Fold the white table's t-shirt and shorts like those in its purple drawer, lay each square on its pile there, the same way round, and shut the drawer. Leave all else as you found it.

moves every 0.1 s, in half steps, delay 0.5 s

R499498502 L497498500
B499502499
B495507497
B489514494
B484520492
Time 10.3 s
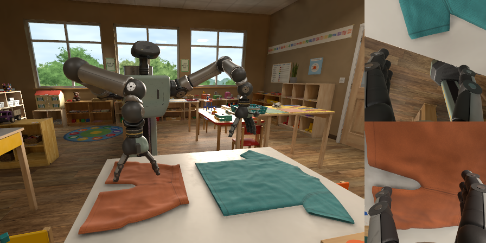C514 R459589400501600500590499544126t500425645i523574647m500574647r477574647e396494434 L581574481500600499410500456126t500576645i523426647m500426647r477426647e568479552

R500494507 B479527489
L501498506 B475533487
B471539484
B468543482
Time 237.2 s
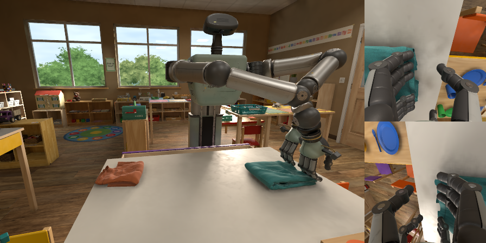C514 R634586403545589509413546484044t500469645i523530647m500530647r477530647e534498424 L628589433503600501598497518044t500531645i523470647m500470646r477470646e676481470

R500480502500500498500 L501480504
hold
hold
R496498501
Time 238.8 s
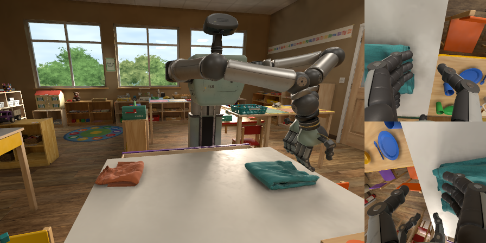C514 R627577404538592506407537505071t500455645i523544647m500544647r477544647e530492422 L631580435500600500598500518047t500533645i523468647m500468646r477468646e681478479

R468498508506526511500t500494500i500505500m500505500r500505500 L505492505
R466498510504532511500t500491500i500508500m500508500r500508500 L505492507
R465500512504536511500t500489500i500510500m500511500r500511500 L505492507
R465502512504536511500t500491500i500509500m500509500r500509500 L505492505
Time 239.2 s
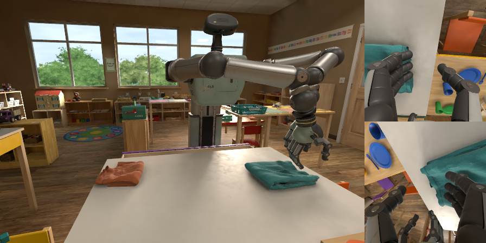C514 R621577404530595505406529521074t500454645i523545647m500545647r477545647e530490422 L632579436500600500598500518047t500533645i523468647m500468646r477468646e682477480

R467504512504536511500e498494500 L503494505
R467504512504536511500e500490500 L503494505e503492507
R469504513504536511500e504484503 L505494505
R470508511504536511500e506488503 L503492505
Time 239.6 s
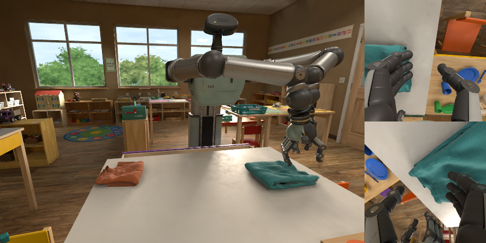C514 R614577406523597503412520543088t500447645i523552647m500552647r477552647e527490421 L634578437501600500598499518047t500533645i523468647m500468646r477468646e683477482

R474508509504536511500e511488506 L503494505
R475508512504534511500t500498500i500501500m500501500r500501500e513494506 L503496505
R478510510502530509500t500495500i500504500m500504500r500504500e507502503 L503496505
R480512509501526504500e500500500 L502494502
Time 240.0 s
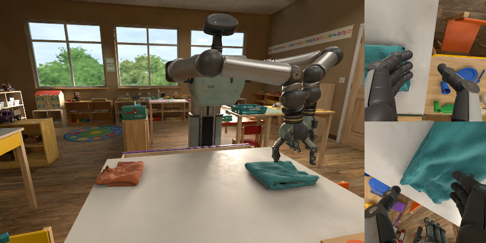C514 R608578408515599501426511566098t500442645i523558647m500558647r477558647e526488420 L635577438500600500598500518047t500533645i523468647m500468646r477468646e684476484

R482512507501522504500e506496503 L502494502
R484512507501522504500e506496503
R488512508499522504500e507506503 L500496502
R491512506499522504500 L500496502
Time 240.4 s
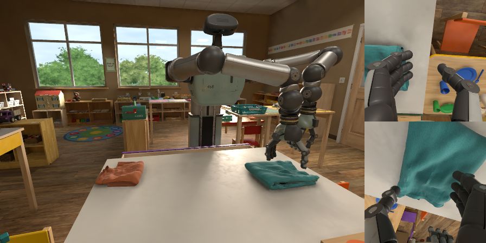C514 R602581410507600501446503584103t500439645i523560647m500560647r477560647e527487421 L637576439500600500598500518047t500533645i523468647m500468646r477468646e684476485

R493514505499522504500 L500496502
R493516505499524504500e515506507 L500496502
R493516505499524504500e519498510 L500496502
R493512503499520504500
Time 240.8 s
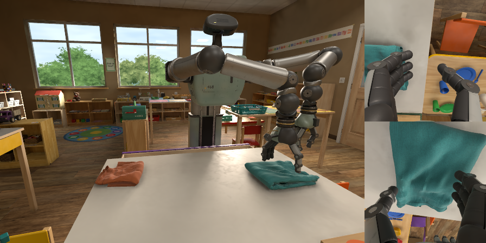C514 R599584412504600500461502592107t500436645i523561647m500561647r477561647e527486421 L637575439501600500598499518047t500533645i523468647m500468646r477468646e684476486

R495506503500512502500
L498498502
R498500502
R498500502500500500500
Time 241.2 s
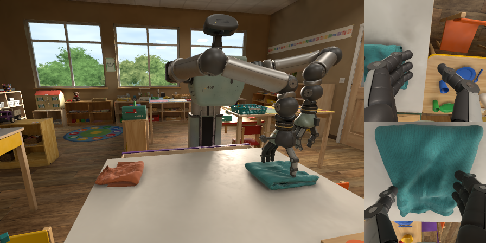C514 R598588412501600500478501598107t500436645i523561647m500561647r477561647e529488422 L638575439501600500598499518047t500533645i523468647m500468646r477468646e685476487

hold
R493500505
R488504508
R488506508
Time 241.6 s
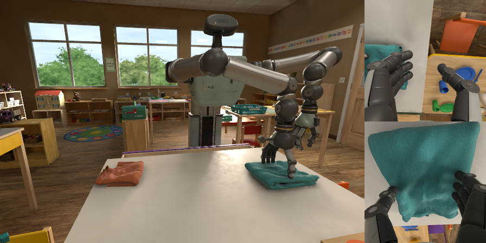C514 R598589412500600500482501598107t500436645i523561647m500561647r477561647e530488422 L637575439501600500598499518047t500533645i523468647m500468646r477468646e685476487

R491506504
R495504503
hold
R498498502
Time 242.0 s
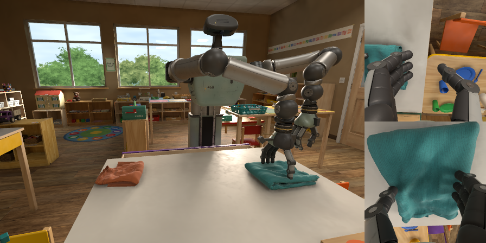C514 R597589413500600500482501598107t500436645i523561647m500561647r477561647e529489422 L638575439501600500598499518047t500533645i523468647m500468646r477468646e685476487

hold
hold
hold
R498500502
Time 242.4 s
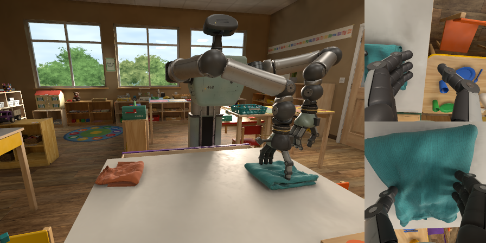C514 R596590414500600500482500598107t500436645i523561647m500561647r477561647e529489421 L638575439501600500598499518047t500533645i523468647m500468646r477468646e685476487

hold
R498502502
R498502502
R498502502
R498502502
hold
R498502502
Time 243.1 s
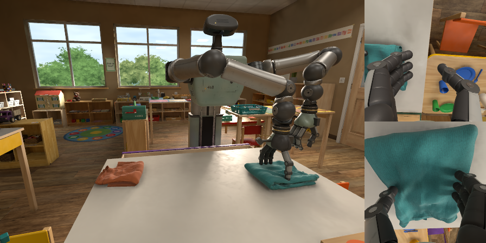C514 R596591413500600500482500598107t500436645i523561647m500561647r477561647e529490421 L638575439501600500598499518047t500533645i523468647m500468646r477468646e685476487

hold
R498502502
hold
R498502502
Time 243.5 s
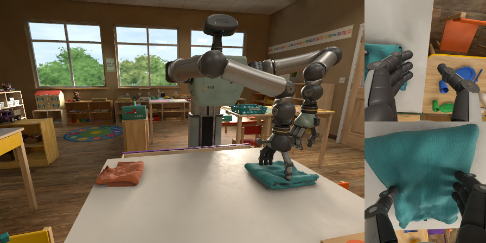C514 R596591413500600500482500598107t500436645i523561647m500561647r477561647e529490421 L638575439501600500598499518047t500533645i523468647m500468646r477468646e685476487

R498502502
hold
R495502503
R493502507m500501500
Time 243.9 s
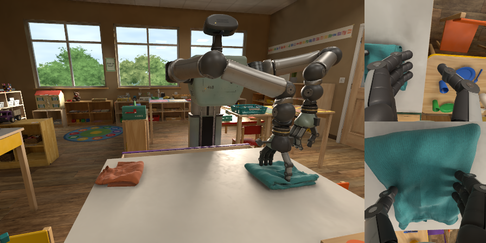C514 R596592413500600500482500598107t500436645i523561647m500561647r477561647e529490421 L638575439501600500598499518047t500533645i523468647m500468646r477468646e685476487

R488500508
R486500510t500500499m500501499
R486500512
R483500515
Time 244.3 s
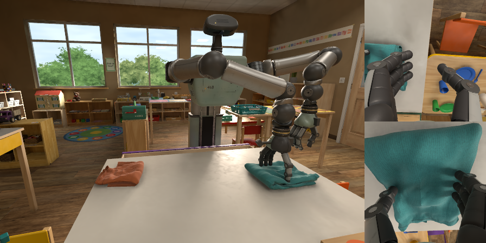C514 R596593413500600500482500598108t500436645i523562647m500561647r477561647e529491421 L638575439501600500598499518047t500533645i523468647m500468646r477468646e685476487

R480500519i500501500m500501500
R478502520r500501499
R476502522t500501500i500501499
R474500522
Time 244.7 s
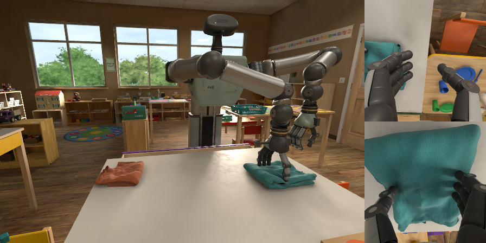C514 R594593415500600500482500598108t500436645i523562647m500562647r477561647e527491420 L638575439501600500598499518047t500533645i523468647m500468646r477468646e685476487

R473500523r500501500
R476500522t500501501i500501500
R483500513
hold
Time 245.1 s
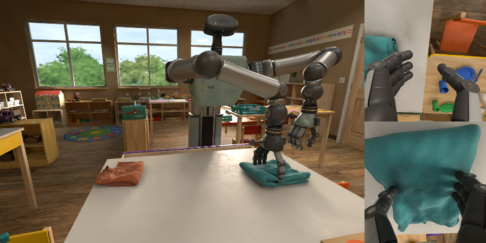C514 R591593419500600500482501598109t500436644i523562647m500562646r477561647e522491418 L638575439501600500598499518047t500533645i523468647m500468646r477468646e685476487

hold
hold
Rm500499500
Ri500499500
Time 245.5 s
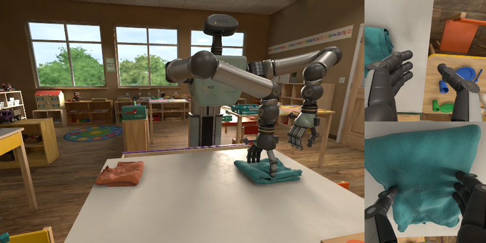C514 R586593423500600500482501598109t500436645i523562646m500563646r477562646e519491417 L637575439501600500598499518047t500533645i523468647m500468646r477468646e685476487

hold
hold
R498500502i500500501m500500501
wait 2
R495502503i500499500
R491502506
R486500512r500499501
R483500513
R481502517
R476502520m500500499
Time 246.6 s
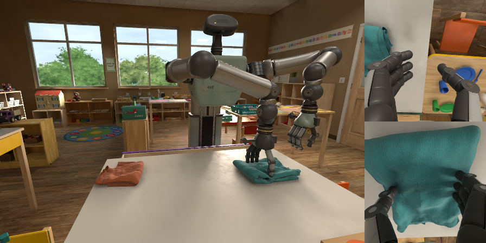C514 R585593423500600500482500598108t500436645i523562647m500562647r477562646e518491417 L638575439501600500598499518047t500533645i523468647m500468646r477468646e685476487

R471500523i500501500
R469502525
R469502527
R469500527t500501500m500501500r500501499
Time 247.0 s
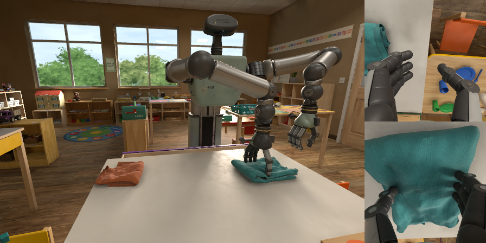C514 R582594426500600500482500598108t500436645i523561647m500562647r477562647e516491416 L637575439501600500598499518047t500533645i523468647m500468646r477468646e685476487

R469502527
R469502525
R469500525
R469502525r500501500
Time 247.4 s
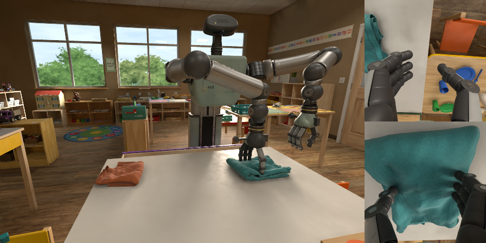C514 R578594430500600500482501598108t500436645i523562647m500562646r477561647e512491415 L637575439501600500598499518047t500533645i523468647m500468646r477468646e685476487

R469502527i500501500
R469502527
R469502525
R467502524
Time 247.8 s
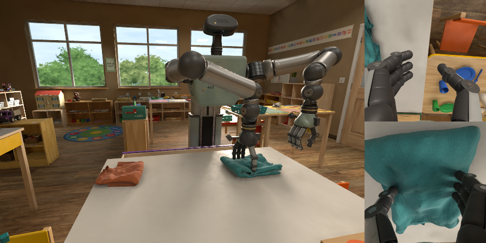C514 R571594435500600500482500598108t500436645i523562647m500562646r477562646e507492414 L638575439501600500598499518047t500533645i523468647m500468646r477468646e685476487

R467502526
R467502526i500501499
R471502525
R476502522
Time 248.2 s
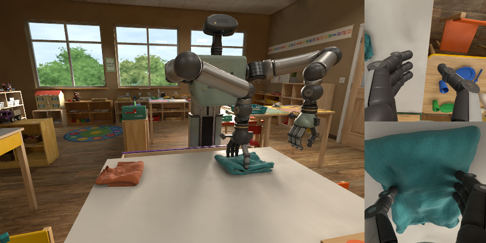C514 R566594440501600500482500598108t500436645i523562647m500562646r477562646e504492414 L638575439501600500598499518047t500533645i523468647m500468646r477468646e685476487

R481502517m500500501
R484502511
R488500508
R491500506i500500501m500499500
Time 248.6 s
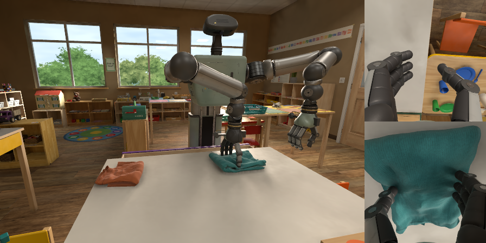C514 R559594445500600500482500598108t500436645i523562646m500562646r477562646e500493413 L638575439501600500598499518047t500533645i523468647m500468646r477468646e685476487

hold
Rr500499500
R498502502
hold
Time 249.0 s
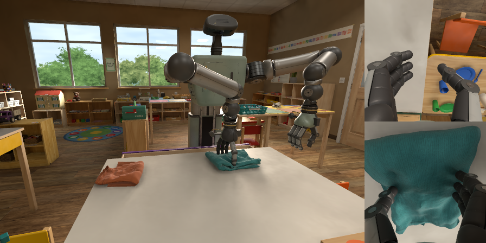C514 R556594448500600500482500598108t500436645i523563646m500562647r477562646e499493413 L638575439501600500598499518047t500533645i523468647m500468646r477468646e685476487

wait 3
R498494502m500501500e504486501
R498484502e504470501
R498470502e504456503
R498458502t500502500i500499500m500499500r500498500e499454504
R498446502t500504500i500496500m500496500r500496500e493454505
